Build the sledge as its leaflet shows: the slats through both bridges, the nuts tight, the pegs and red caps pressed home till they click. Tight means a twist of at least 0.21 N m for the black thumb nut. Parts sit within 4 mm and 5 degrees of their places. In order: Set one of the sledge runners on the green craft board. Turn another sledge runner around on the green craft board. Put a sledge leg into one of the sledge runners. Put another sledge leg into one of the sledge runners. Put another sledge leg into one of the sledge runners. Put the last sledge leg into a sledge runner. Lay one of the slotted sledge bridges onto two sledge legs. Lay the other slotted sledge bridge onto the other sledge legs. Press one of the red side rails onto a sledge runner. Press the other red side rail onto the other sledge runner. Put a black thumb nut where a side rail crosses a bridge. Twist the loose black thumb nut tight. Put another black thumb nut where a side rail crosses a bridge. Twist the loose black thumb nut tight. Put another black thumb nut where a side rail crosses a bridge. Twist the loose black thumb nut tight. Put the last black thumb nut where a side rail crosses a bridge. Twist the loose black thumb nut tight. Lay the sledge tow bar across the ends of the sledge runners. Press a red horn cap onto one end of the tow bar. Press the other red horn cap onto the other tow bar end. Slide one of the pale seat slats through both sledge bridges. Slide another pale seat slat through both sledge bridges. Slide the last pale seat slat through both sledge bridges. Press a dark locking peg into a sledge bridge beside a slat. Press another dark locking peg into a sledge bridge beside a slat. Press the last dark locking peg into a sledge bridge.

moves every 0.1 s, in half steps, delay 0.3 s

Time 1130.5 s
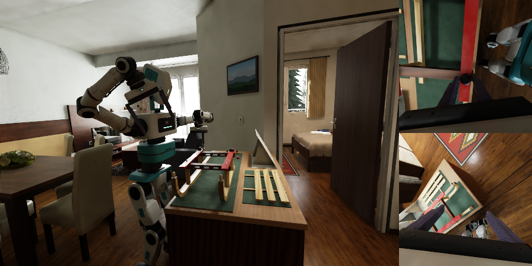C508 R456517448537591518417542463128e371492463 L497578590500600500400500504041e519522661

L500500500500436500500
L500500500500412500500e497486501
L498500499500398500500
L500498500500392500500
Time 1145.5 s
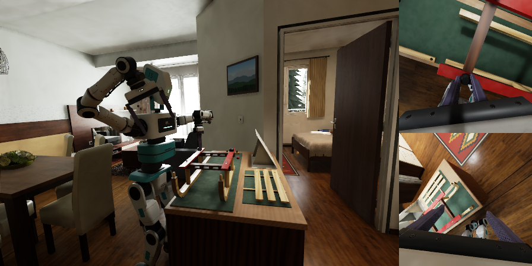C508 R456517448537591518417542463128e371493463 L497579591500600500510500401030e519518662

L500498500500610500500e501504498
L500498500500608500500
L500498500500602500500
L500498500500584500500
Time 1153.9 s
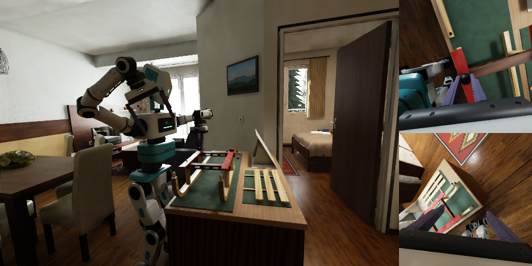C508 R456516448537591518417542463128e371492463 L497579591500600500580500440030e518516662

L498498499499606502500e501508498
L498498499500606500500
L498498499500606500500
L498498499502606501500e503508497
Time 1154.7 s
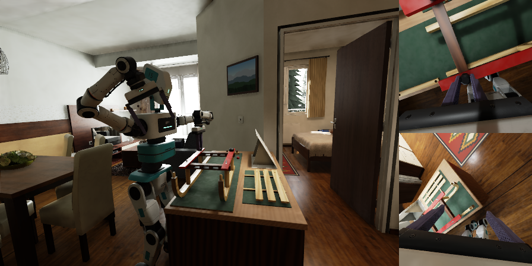C508 R456517448537591518417542463128e371493463 L497579590500600500437500422030e519520662

L500498500500544500500e499494497
L500498500500534500500
L500498500500526500500
L500498500500518500500
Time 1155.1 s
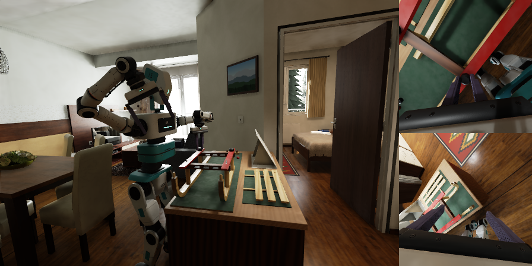C508 R456516448537591518417542463128e371492463 L497579590500600500410500456030e519522662

L500498500500514500500
hold
hold
hold
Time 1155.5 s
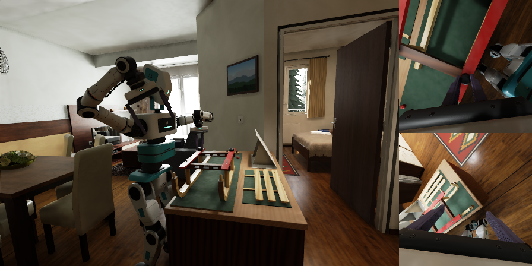C508 R456516448537591518417542463128e371493463 L497579590500600500404500473030e519521662

hold
hold
L500496500
hold
hold
L500496500500504500512
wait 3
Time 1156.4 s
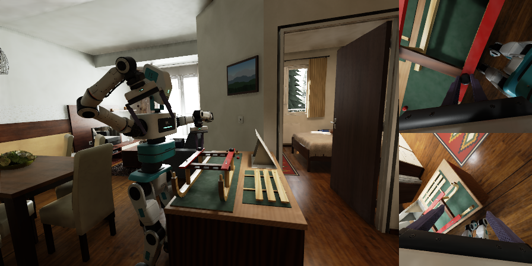C508 R456517448537591518417542463128e371493463 L497579590500600500403500476030e519521662

hold
hold
hold
hold
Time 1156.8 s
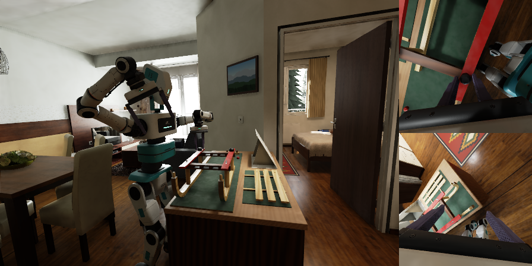C508 R456517448537591518417542463128e371493463 L497578590500600500403500477042e519521662

L500502500
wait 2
L499476504500498500500
L501454509500496500500
L510458520500488500500
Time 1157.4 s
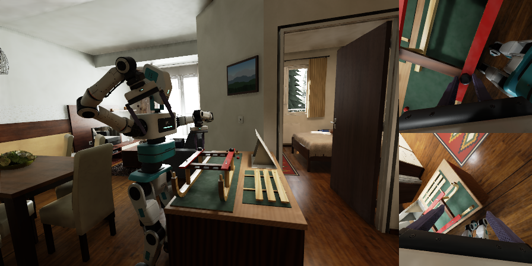C508 R456517448537591518417542463128e371493463 L497578590500600500403500477042e519521662

L518472535500480500503
L527488553500472500500
L531500567502468501504
L532508569502466501500
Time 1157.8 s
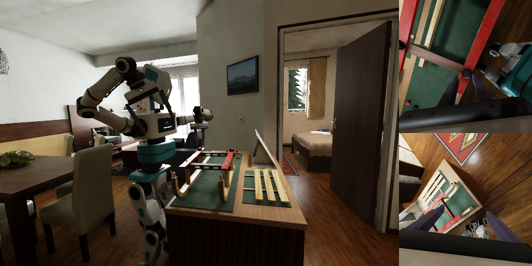C508 R456517448537591518417542463128e371493463 L498571594500600500404500471042e518518664

L532514569500464500503
L532520569500464500500
L532524569503464499500
L534526570503464499500
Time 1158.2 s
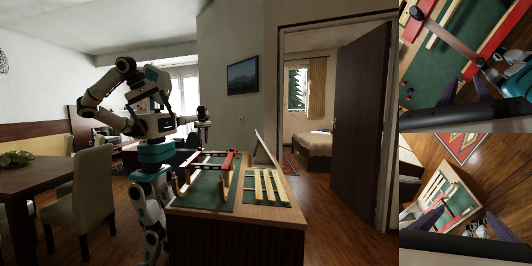C508 R456516448538591518417542463128e371493463 L505571608500600500414500448049e511520679

L534524570500464500500
L532526571500464500500
L532528571503464499500
L534528570503464499500
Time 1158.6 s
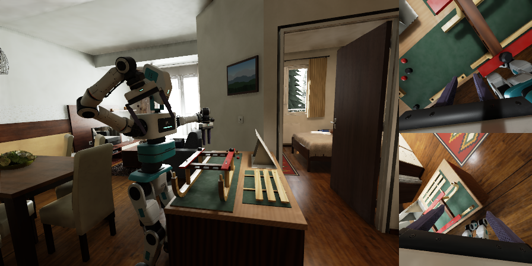C508 R456517448538591518417542463128e371493463 L512576624500600500432500427049e499524694

L535528568500464500500
L532528569500464500500
L532528569501464498500
L532528569501464498500
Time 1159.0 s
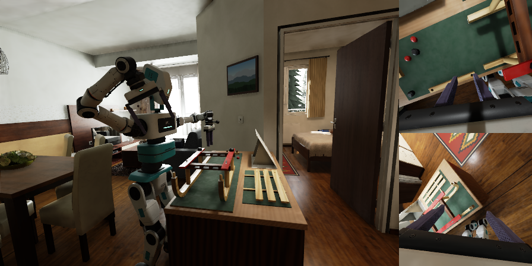C508 R456517448537591518417542463128e371493463 L521583641499600500458499409049e484526706

L534528572503464499500
L534528570503464499500
L534528570501464498500e480504510
L532528569500464500500e485504508
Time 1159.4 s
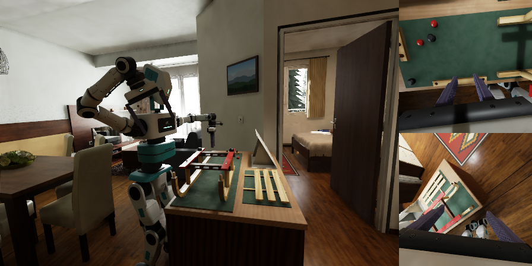C508 R456517448538591518417542463128e371493463 L527589655500600500482499402049e477526709

L532528569500464500500e490500505
L534528570501464498500e492500504
L534528570501466498500
L532528569503466499500
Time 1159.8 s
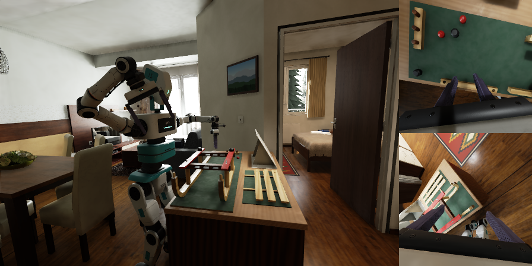C508 R456516448537591518417542463128e371493463 L535595670499600500510500400049e472526711

L532528569503464499500
L534528570501464498500
L534528570501464498500
L532528569503464499500
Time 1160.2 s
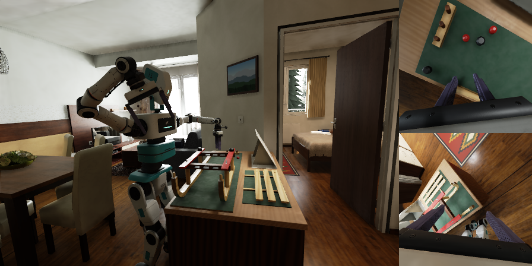C508 R456516448537591518417542463128e371493463 L543602688500600500539500408049e472526711

L530526564502466501500
L524520550500474500500
L516514535501484498500
L509508518501492498500
